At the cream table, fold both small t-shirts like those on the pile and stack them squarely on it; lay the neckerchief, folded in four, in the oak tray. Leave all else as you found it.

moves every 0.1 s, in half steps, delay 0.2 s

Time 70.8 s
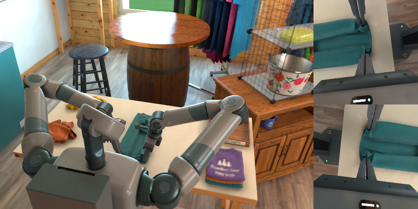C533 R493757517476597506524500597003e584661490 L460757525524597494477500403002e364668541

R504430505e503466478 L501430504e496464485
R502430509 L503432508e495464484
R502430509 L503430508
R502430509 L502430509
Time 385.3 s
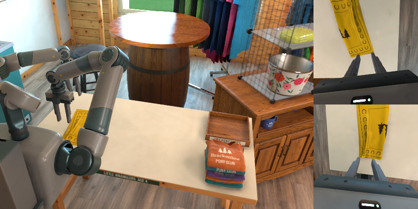C533 R386727553500600499598500478045e460627528 L386727619514599497403514522043e303664578

R505586514503500500504
R504588512
R503580508e480534530
R501568502e482530526
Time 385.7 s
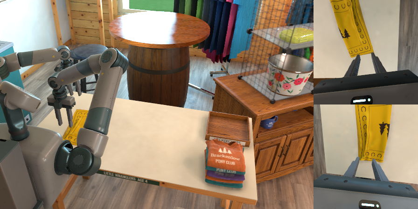C533 R386737555500600499598500478049e459632532 L385727619514599497403514522043e303664578

R502558499e484526522
R502550499
R502542499
R502530499
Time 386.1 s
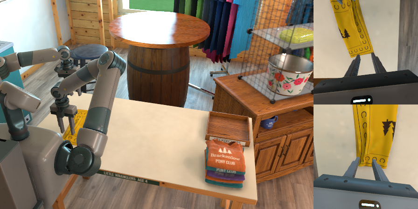C533 R387751556500600500597500478049e455637537 L385727619514599497403514522043e303664578

R502518499
R500508497
hold
hold
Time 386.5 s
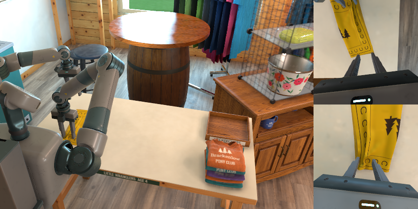C533 R387757556500600500598500478049e454640539 L385727619514599497403514522043e303664578

R502498499
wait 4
R500500497
R500502497
hold
R500502497
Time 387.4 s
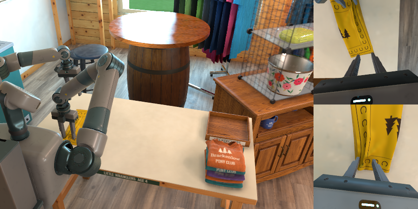C533 R387757556500600500597500478049e454640540 L385727619514599497403514522043e303664578

hold
R503502498500500500506
R506502498
R508502497500500500508
